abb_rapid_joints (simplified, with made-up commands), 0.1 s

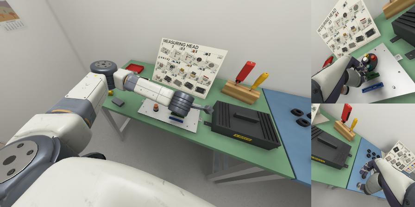R joints 125 105 -102 128 75 -82 35, 395 -456 188, 0 0 -100, 98 -21 0, 28, tips 15 26 125, 24 68 125, 7 68 125, -10 40 66, -21 40 59. L joints 83 27 -94 122 42 -98 102, 483 46 57, 6 3 -100, -99 -14 -6, 0, tips 14 -37 125, 26 -51 125, 6 -54 126, -10 -43 56, -22 -42 50. Torso joints 622. Base. Head 23 49. Camera 122 30 510, 60 26 -76, 39 -92 0
T_ROB_R: MoveAbsJ [124.6,105.2,-101.9,128.2,75.4,-82.0,34.5], v10, fine, tool0;
T_ROB_R: g_MoveTo 27.5;
T_ROB_R: Set_thumb [15.5,25.8,124.8];
T_ROB_R: Set_index [23.8,68.2,125.2];
T_ROB_R: Set_middle [6.6,68.3,125.3];
T_ROB_R: Set_ring [-9.5,40.3,66.2];
T_ROB_R: Set_little [-21.1,39.5,59.5];
T_ROB_L: MoveAbsJ [83.4,26.9,-94.4,122.4,41.8,-97.6,102.2], v10, fine, tool0;
T_ROB_L: g_MoveTo 0.0;
T_ROB_L: Set_thumb [13.9,-37.2,124.9];
T_ROB_L: Set_index [26.0,-50.7,125.4];
T_ROB_L: Set_middle [6.3,-53.6,125.8];
T_ROB_L: Set_ring [-9.8,-42.9,56.0];
T_ROB_L: Set_little [-21.9,-42.0,50.5];
Set_torso [621.9];
Set_base [0.0,0.0,0.0];
Set_head [23.0,49.1];

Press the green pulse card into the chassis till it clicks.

T_ROB_R: MoveAbsJ [124.6,105.2,-101.9,128.2,75.4,-81.9,34.5], v10, fine, tool0;
T_ROB_R: g_MoveTo 27.6;
T_ROB_R: Set_thumb [15.1,25.5,124.8];
T_ROB_R: Set_index [23.8,68.3,125.2];
T_ROB_R: Set_little [-21.0,39.5,59.6];
T_ROB_L: MoveAbsJ [83.4,26.9,-94.4,122.4,41.9,-97.5,102.1], v10, fine, tool0;
T_ROB_L: g_MoveTo 8.3;
T_ROB_L: Set_thumb [14.4,-33.3,124.9];
T_ROB_L: Set_index [26.4,-57.3,125.4];
T_ROB_L: Set_middle [6.3,-58.6,125.8];
T_ROB_L: Set_ring [-9.9,-42.5,57.0];
T_ROB_L: Set_little [-21.7,-41.0,52.4];
Set_head [22.8,49.1];
